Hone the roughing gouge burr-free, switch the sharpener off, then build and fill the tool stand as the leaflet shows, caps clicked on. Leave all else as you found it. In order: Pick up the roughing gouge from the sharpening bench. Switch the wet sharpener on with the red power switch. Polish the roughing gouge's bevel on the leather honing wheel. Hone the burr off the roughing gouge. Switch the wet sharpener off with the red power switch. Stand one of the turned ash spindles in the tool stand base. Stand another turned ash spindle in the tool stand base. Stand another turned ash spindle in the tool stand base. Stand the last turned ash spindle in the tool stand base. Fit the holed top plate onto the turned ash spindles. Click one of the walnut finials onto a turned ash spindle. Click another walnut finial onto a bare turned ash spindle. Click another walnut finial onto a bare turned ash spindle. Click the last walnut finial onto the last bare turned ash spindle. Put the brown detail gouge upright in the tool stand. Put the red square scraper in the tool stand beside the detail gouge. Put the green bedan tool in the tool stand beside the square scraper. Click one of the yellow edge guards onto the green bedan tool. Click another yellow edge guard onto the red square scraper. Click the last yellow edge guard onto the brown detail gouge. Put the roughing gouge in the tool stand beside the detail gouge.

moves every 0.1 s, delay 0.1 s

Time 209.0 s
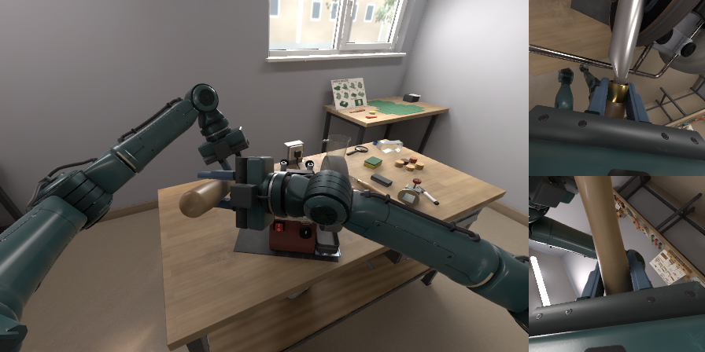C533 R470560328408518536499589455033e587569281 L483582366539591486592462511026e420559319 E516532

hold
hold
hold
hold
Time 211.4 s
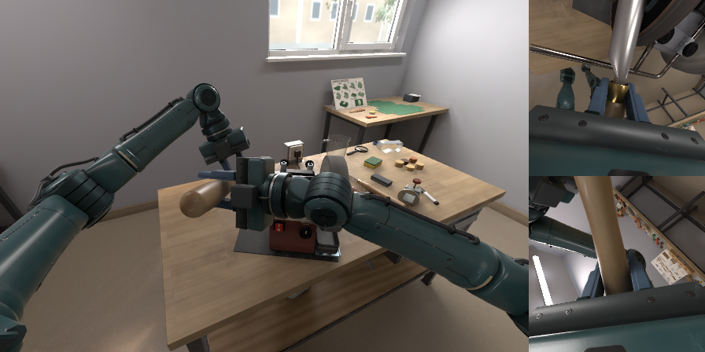C533 R470560328408516537498589454033e587570280 L483582366537591485593464510026e421559319 E516532

hold
hold
hold
hold
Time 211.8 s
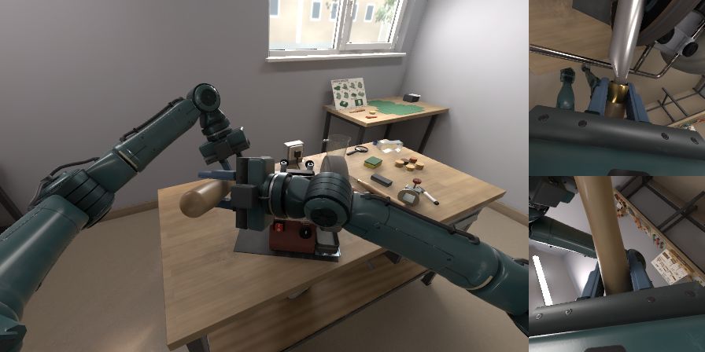C533 R470560328408516537498589455033e587570280 L483582366538591485593464510026e421559319 E516532

hold
hold
hold
hold
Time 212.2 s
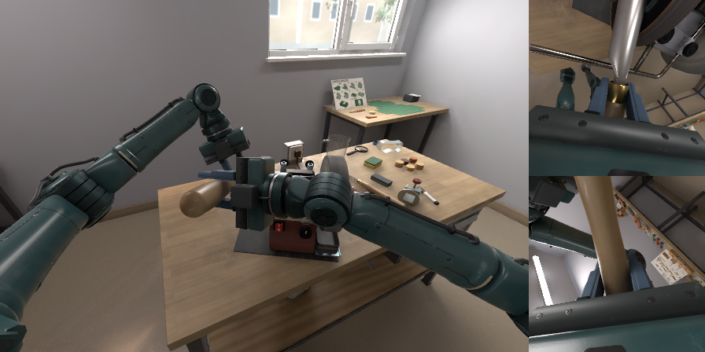C533 R470560328408516537498589455033e587570280 L483582366537592485593464510026e421559319 E516532

hold
hold
hold
hold
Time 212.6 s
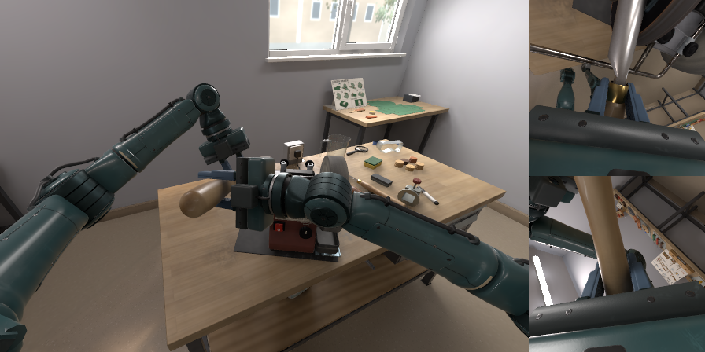C533 R470560328408516537498589455033e587570280 L483582366537591485593464510026e421559319 E516532

hold
hold
R500500499501500500500 L499504497500501501500
R500501499501501501500 L499505497
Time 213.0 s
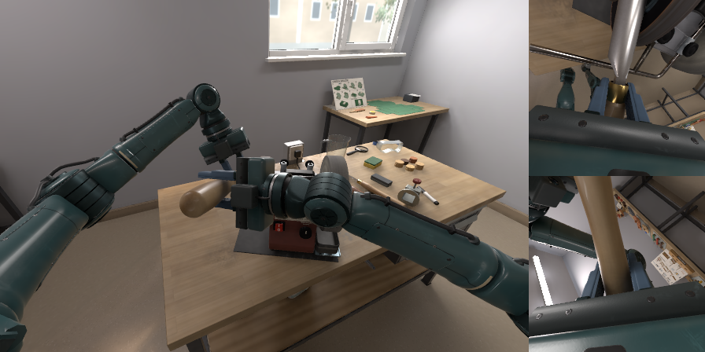C533 R470560328408516537497589455033e587571280 L483582366537592485593464510026e420559319 E516532

R500501499 L499505497500501502500
hold
hold
hold
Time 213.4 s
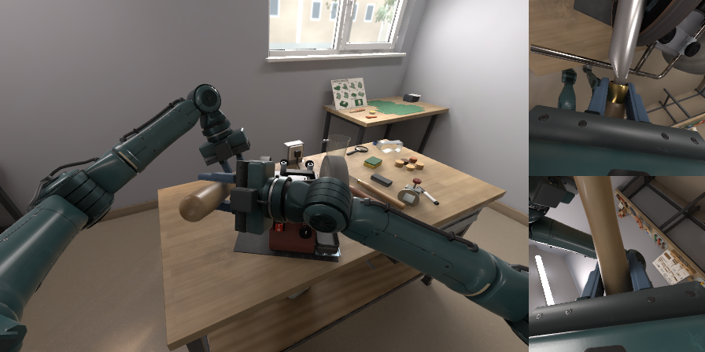C533 R470561328409515538496589455033e587573280 L483583366536592485593465510026e420559319 E516532

hold
hold
hold
hold
